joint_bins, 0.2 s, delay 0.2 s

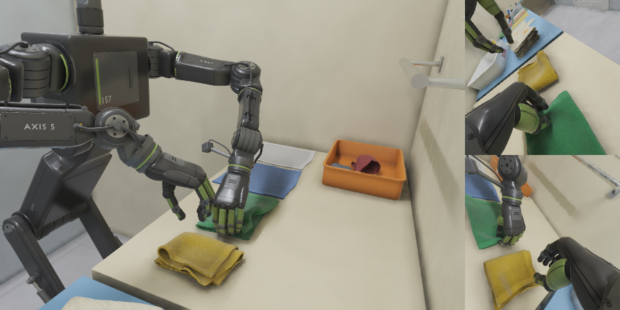R joints 74 72 -86 126 57 -42 31, 444 -199 958, 14 9 -99, 81 57 17, 22, tips 15 28 124, 21 65 125, 4 66 126, -12 66 122, -28 68 110. L joints 86 18 -114 87 104 -32 -28, 446 -39 838, 0 4 -100, -7 100 4, 12, tips 15 -32 125, 21 -59 126, 4 -60 126, -13 -57 122, -28 -62 109. Torso joints 439. Base. Camera 739 -710 1293, -36 87 -34, 91 40 5

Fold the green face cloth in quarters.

128 128 128 128 128 128 128 59 128 128 128 128 128 128 128 128 128 128 128 128 128 128 128 127 129 129 129 129 129 126 0 128 125 127 128 131 127 128 130 128 128 131 127 128 131 128 128 128 128 128
